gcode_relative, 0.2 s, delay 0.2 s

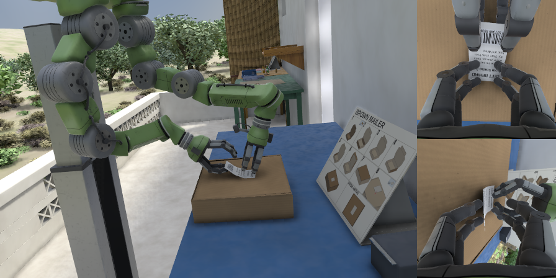R 387 15 122, 81 0 -59, 59 0 81, 42, tips 19 -14 146, 18 44 147, -18 44 147, -18 -14 146. L 464 13 107, -34 0 -94, -2 100 0, 24, tips 18 21 146, 18 -20 147, -18 -18 146, -18 23 148. Base. Camera 500 -1163 544, -14 95 -26, 99 11 -12

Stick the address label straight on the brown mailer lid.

T1 G91 G1 X0.9 Y-1.4 Z0.1 A0.3 B0.0 C0.8 S41.6
T2 G91 G1 X-1.8 Y0.0 Z-0.2 A0.0 B0.0 C0.0 S24.6
